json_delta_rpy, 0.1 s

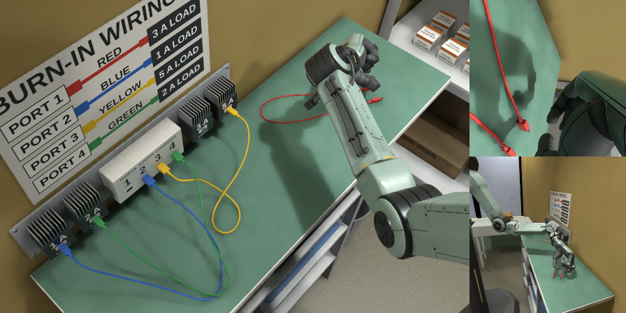R -51 -643 48, -76 8 -64, -7 -100 -5, 8, tips 22 37 128, 24 76 131, 8 53 90, -14 48 80. Base. Camera 443 101 928, -12 -55 -82, -98 21 0

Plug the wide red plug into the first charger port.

{"arm": {"position": {"x": 0.5, "y": 0.2, "z": -7.5}, "rotation": {"roll": -0.4, "pitch": 0.1, "yaw": 0.2}}}
